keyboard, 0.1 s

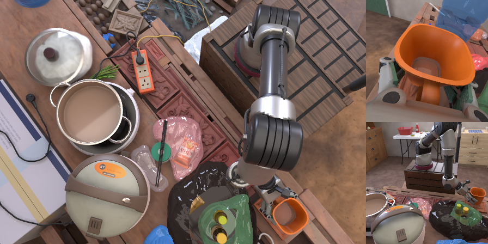R 339 1231 -112, 49 57 -66, -81 1 -59, 91. Camera 1308, -1 99 16, 100 1 0

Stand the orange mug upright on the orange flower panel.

> f8 x9
